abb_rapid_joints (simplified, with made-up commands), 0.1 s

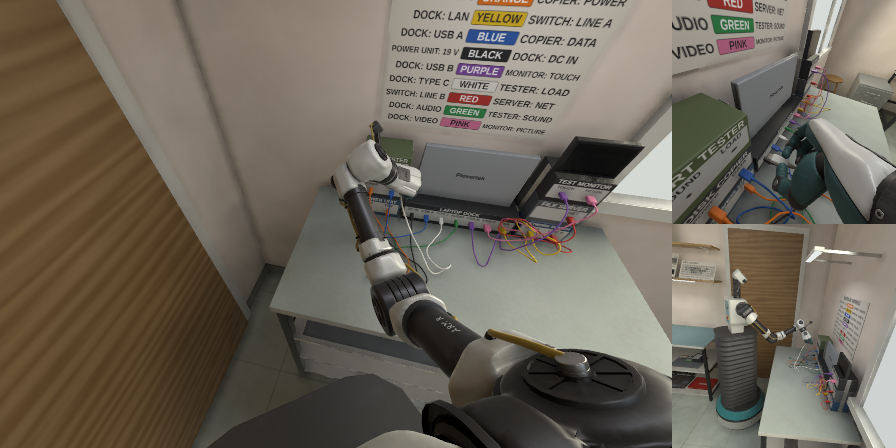R joints 37 8 74 -41 -97 110, 562 -430 1005, 43 -24 -87, -42 -90 4, 2, tips 18 34 107, 18 57 109, 7 45 63, -10 42 56, -22 42 51. Torso joints 396. Base. Head -21 47. Camera 73 -32 1498, 63 -25 -74, -37 -93 0
MoveAbsJ [37.4,7.7,74.0,-41.2,-97.3,110.0], v10, fine, tool0;
g_MoveTo 1.8;
Set_thumb [18.3,34.0,107.3];
Set_index [18.3,57.0,108.7];
Set_middle [6.5,44.5,62.7];
Set_ring [-10.3,41.9,56.3];
Set_little [-21.8,41.8,51.1];
Set_torso [396.2];
Set_base [0.0,0.0,0.0];
Set_head [-21.5,46.6];

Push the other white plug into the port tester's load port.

MoveAbsJ [47.2,6.2,56.4,-43.7,-96.3,118.8], v800, fine, tool0;
g_MoveTo 0.0;
Set_thumb [20.7,56.1,92.6];
Set_index [23.3,37.1,94.1];
Set_middle [6.5,44.6,62.6];
Set_ring [-10.6,42.1,56.2];
Set_little [-21.1,40.9,51.8];
Set_base [-0.1,0.0,0.0];
Set_head [-21.6,46.6];
